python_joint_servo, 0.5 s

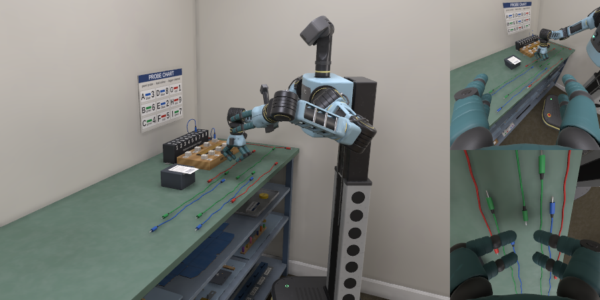R joints 45 29 -60 110 55 -102 -84, 408 -73 85, 2 6 -100, -86 51 1, 21, tips 19 -18 109, 19 19 109, -19 19 109, -19 -19 109. L joints 139 106 -111 82 -37 103 -160, 362 462 391, 31 -86 -40, -94 -34 0, 112, tips 19 66 131, 19 -66 131, -19 -66 131, -19 66 131. Torso joints 773. Base. Camera 442 1759 685, 1 -96 -28, -100 -1 0
right.servo_j([0.779, 0.510, -1.047, 1.921, 0.953, -1.772, -1.469])
right.gripper.move(0.021)
right.move_thumb(0.019, -0.018, 0.109)
right.move_index(0.019, 0.019, 0.109)
right.move_middle(-0.019, 0.019, 0.109)
right.move_ring(-0.019, -0.019, 0.109)
left.servo_j([2.422, 1.846, -1.942, 1.434, -0.649, 1.802, -2.792])
left.gripper.move(0.112)
left.move_thumb(0.019, 0.066, 0.131)
left.move_index(0.019, -0.066, 0.131)
left.move_middle(-0.019, -0.066, 0.131)
left.move_ring(-0.019, 0.066, 0.131)
torso.move(0.773)
base.move(0.000, 0.000, 0.000)

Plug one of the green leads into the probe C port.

right.servo_j([0.771, 0.499, -1.125, 1.884, 0.908, -1.755, -1.549])
right.move_middle(-0.019, 0.018, 0.109)
right.move_ring(-0.019, -0.018, 0.109)
left.servo_j([2.422, 1.846, -1.943, 1.433, -0.648, 1.802, -2.792])
